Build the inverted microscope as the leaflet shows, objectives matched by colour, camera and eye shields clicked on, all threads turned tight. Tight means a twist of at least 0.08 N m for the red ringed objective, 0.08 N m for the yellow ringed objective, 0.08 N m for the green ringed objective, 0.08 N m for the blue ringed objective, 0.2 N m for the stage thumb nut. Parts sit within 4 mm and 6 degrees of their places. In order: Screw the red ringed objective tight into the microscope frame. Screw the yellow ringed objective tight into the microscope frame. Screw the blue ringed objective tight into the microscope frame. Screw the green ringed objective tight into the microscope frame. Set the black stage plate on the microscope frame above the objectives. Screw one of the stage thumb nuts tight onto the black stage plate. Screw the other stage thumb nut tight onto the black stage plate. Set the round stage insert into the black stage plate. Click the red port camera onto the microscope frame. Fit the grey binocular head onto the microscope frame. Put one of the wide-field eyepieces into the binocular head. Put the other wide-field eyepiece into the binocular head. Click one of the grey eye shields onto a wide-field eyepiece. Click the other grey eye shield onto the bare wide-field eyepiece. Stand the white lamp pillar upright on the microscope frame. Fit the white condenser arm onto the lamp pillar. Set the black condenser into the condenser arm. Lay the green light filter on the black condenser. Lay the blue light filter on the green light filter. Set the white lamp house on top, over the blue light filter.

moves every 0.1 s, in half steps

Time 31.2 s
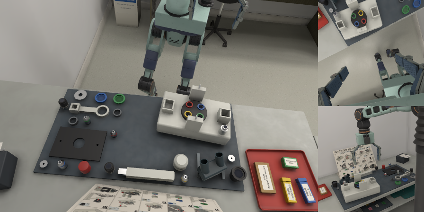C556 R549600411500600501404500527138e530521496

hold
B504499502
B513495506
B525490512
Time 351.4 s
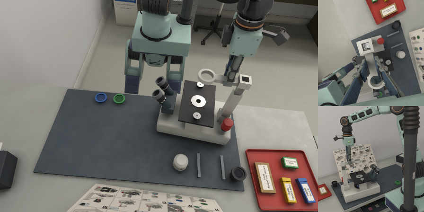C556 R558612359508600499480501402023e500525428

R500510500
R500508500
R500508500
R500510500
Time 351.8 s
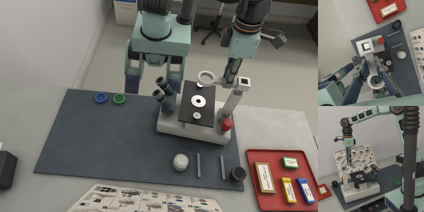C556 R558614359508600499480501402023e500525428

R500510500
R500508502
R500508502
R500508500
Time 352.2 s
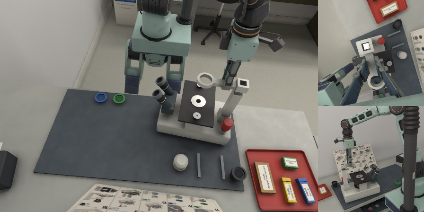C556 R558616359508600499481501402023e500526427

R500508498
R500510500
R500510500
R500508500
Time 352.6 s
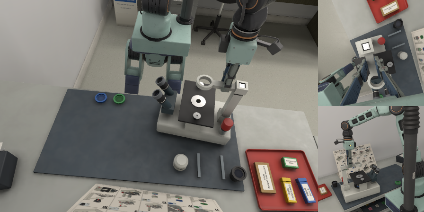C556 R558619359508600499481501402023e500526426

R500508500
R498510500
R500510500
R500508500
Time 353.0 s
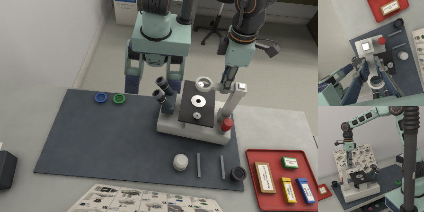C556 R558621359508600499481501402023e500526426

R500500500
hold
hold
hold
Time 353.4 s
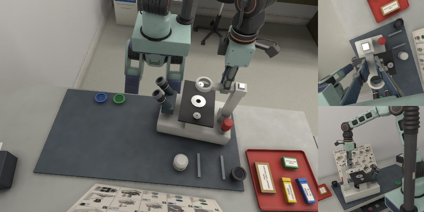C556 R558621359508600499481501402023e500526426

hold
hold
R500500500500500500519
hold
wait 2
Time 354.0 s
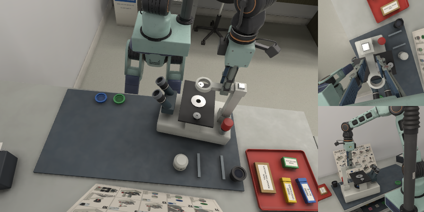C556 R558621359508600499481501402041e500526426

hold
hold
R500476500
R500452498
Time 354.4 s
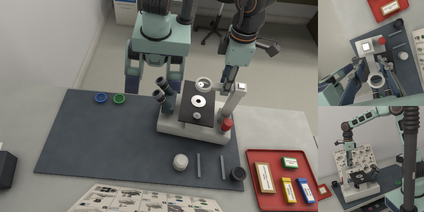C556 R558619359508600499480501402042e500526426

R505440484
R511442463500502500500
R521472432500504500500
R527510408500506500511
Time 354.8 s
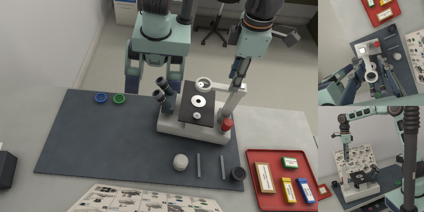C556 R560608351508600499479500402042e501529420

R532542399500506500500
R532558399500506498521
R529568405498506498500
R529576407498506498508
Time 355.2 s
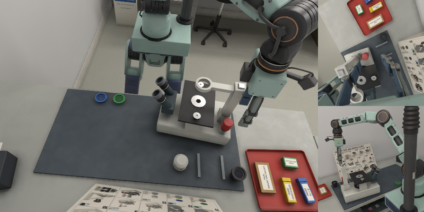C556 R566617332508600499475501403065e508543399

R529584413498508498500
R528588420496508498500
R524594428496506498500
R523598438498504498500
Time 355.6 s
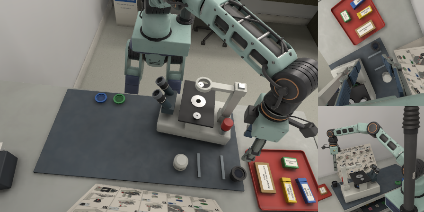C556 R572635313509600498470501405070e517561385

R521596454498504500500
R516586471
R509568485496502498500
R506548494498502498500
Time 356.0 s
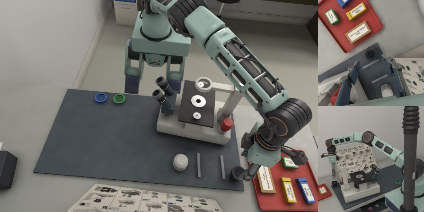C556 R576656305509600498468501405070e522574379

R502522498
R502506500
hold
hold
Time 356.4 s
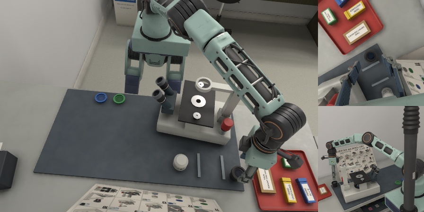C556 R577659305509600497467500405070e522575379

R502516500
R504534500
R504544500
R504544500e497524490
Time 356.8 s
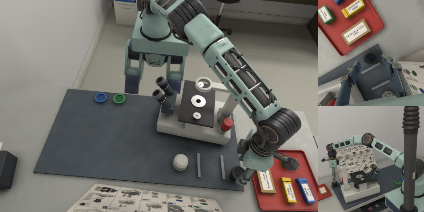C556 R577664305509600497467500405070e523578378

R504536498
R502530498
R502516500
hold
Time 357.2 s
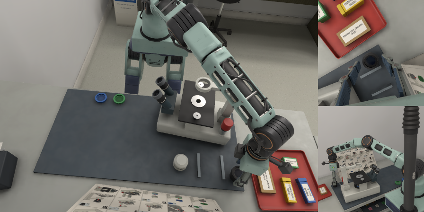C556 R578672304509600497467501405070e523582377

hold
R500498500500500500476
hold
R500500500
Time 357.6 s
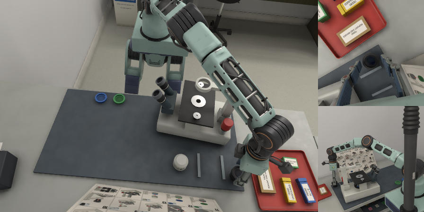C556 R578672304509600497467500405059e523582377

hold
hold
hold
hold
R500500500500500500494
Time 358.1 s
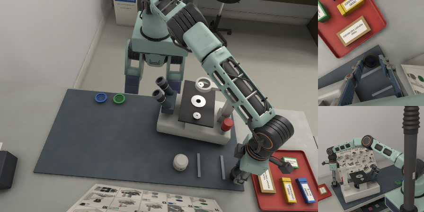C556 R578672304509600497467500405051e523582377

hold
hold
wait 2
R498476502
R496448506
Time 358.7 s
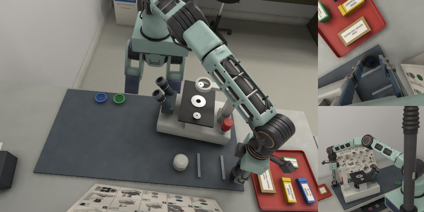C556 R578670305509600497467501405051e522581377

R487418519
R479404534500502500500
R471396544500504500500
R466396551502504500500
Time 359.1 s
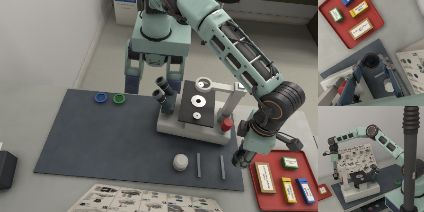C556 R572648312509599496466500406051e516564383

R464400557502504500500
R463404561502504500500
R461406565502506500500
R459408565e457432568
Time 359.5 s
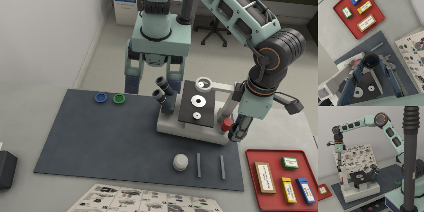C556 R564627326510599496462500408051e507545397

R455414568502504500500
R453416572502506498500
R452420578
R448424582502504500500
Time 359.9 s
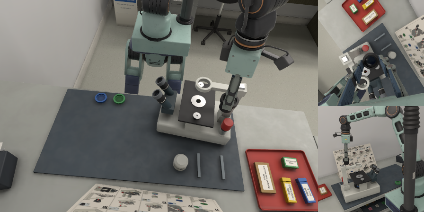C556 R554609342511599495459500409051e499531416

R446436584
R445448587502504500500
R452476578
R463502561502502502500
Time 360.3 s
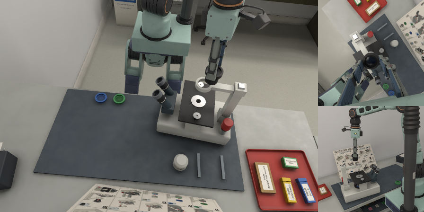C556 R543601360511599495456501410051e501521441

R479522534
R491530511
R498522500
hold
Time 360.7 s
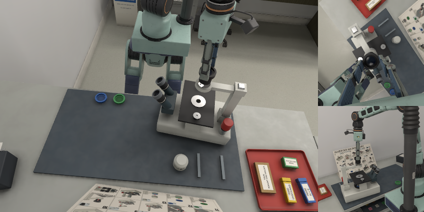C556 R541606362511599496456501410051e502520446

hold
hold
R500500500
R500504500
R500506500
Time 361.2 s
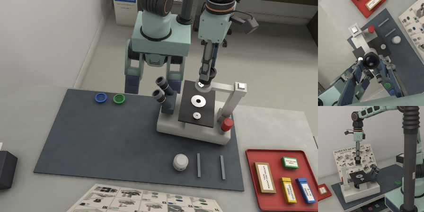C556 R541606362511599496456501410051e502520446

R500506500
R500508500
R500510500
R500510500
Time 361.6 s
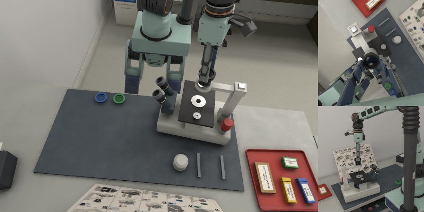C556 R541608362511599496456501410051e502521446

R500508500
R500508500
R500510500
R500510500
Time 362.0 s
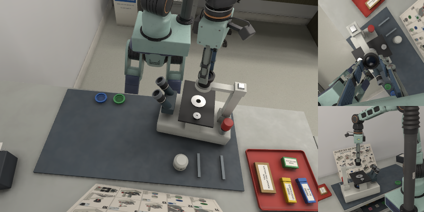C556 R541610362511599496456501410051e502521445

R500510500
R500510500
R500510500
R500508500
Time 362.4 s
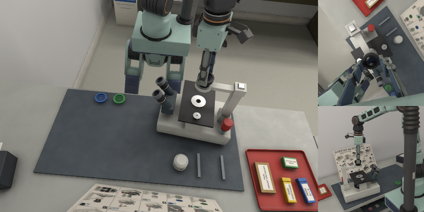C556 R541613362511599496456501410051e502521444

R500508500
R500510500
R500510500
R500510500
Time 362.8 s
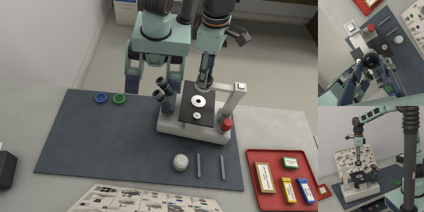C556 R541615362511599496456501410051e501521443

R502510500
R502510500
R500510500
R500508500
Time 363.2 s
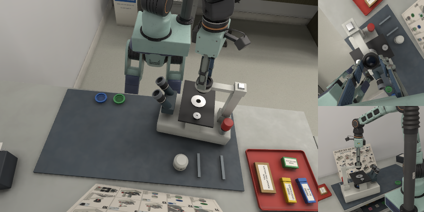C556 R541617362511599496456501410051e501521442

R500504500
R500500500
hold
hold
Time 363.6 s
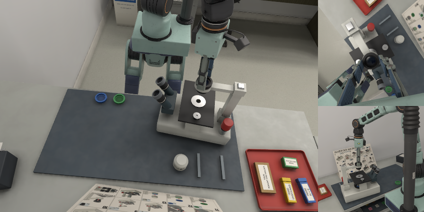C556 R541617362511599496456501410051e501521442

hold
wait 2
R502500500500500500515
hold
hold
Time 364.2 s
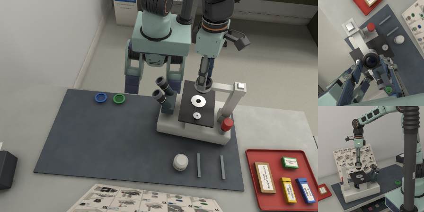C556 R541617362511599496456501410062e501521442

hold
hold
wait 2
Re506500502
Re512498505
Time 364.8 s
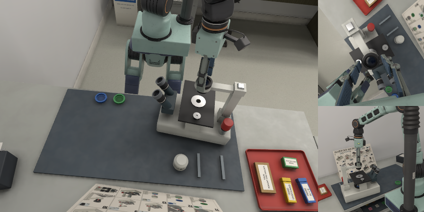C556 R541617362511599496456501410066e501521442

hold
Re512500503
hold
Re512500505
